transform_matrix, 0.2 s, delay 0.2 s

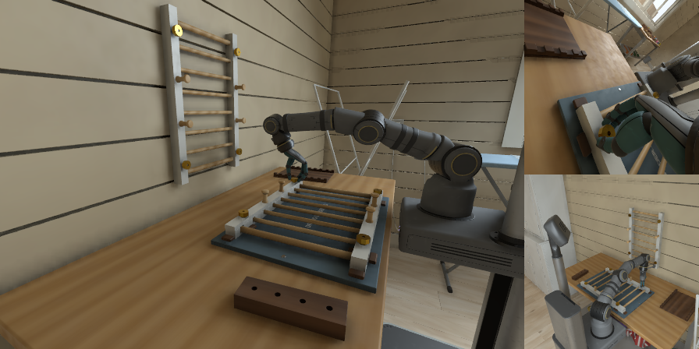R 539 50 61, 12 5 -99, -91 -40 -13, 18, tips 13 22 104, 21 49 105, 6 54 106. Base. Camera 207 930 309, 46 -85 -24, -88 -47 0
matrix: 0.403 -0.908 0.116 0.539 -0.915 -0.400 0.049 0.050 0.002 -0.126 -0.992 0.061; gripper: 0.018; thumb: 0.013 0.022 0.104; index: 0.021 0.049 0.105; middle: 0.006 0.054 0.106
base: 0.000 0.000 0.000

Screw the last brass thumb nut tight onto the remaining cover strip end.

matrix: 0.566 -0.818 0.103 0.537 -0.824 -0.560 0.080 0.053 -0.007 -0.130 -0.991 0.062; gripper: 0.022; thumb: 0.012 0.018 0.104; index: 0.021 0.052 0.105; middle: 0.006 0.056 0.106
